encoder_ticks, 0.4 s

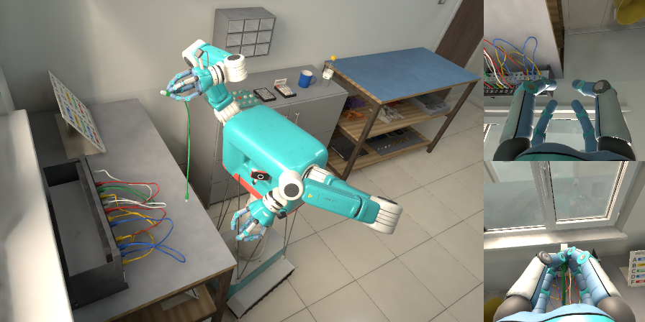R joints 155 47 -85 88 73 -99 -143, 464 -107 606, 93 -27 -24, -36 -59 -72, 2, tips 0 0 121, 6 0 124, 0 15 123, -15 0 123. L joints 132 91 -95 118 105 -68 -8, 472 273 320, 55 -20 -81, -32 85 -43, 36, tips 0 25 123, 25 0 123, 0 -25 123, -25 0 123. Torso joints 294. Base. Camera 992 663 1164, -58 -49 -66, -73 67 14
3811,2581,1081,3044,2877,924,416,2,0,0,121,6,0,124,0,15,123,-15,0,123,3549,3080,968,3389,3242,1279,1958,36,0,25,123,25,0,123,0,-25,123,-25,0,123,294,0,0,2048

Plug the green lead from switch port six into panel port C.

3781,2427,992,2845,2628,1099,402,0,0,21,102,-33,0,86,0,-21,93,21,0,93,3591,2885,953,3489,3081,1334,2333,35,0,25,123,25,0,123,0,-25,123,-25,0,123,294,0,0,2048
